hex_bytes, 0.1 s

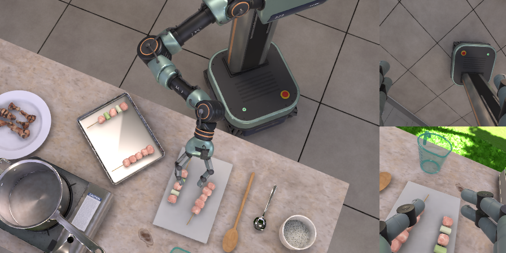R 2 1394 313, -25 55 -79, -95 -30 9, 45, tips 0 -32 146, 12 31 147, -12 31 147. L 760 1381 874, 0 100 0, -93 0 -36, 126, tips 0 75 145, 12 -74 147, -12 -74 147. Camera 1585, 0 94 34, 100 0 0

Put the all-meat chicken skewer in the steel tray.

7C57F38007FC7C4850A31800800800800800800800800800800800800800800800000800800800800800800800800800
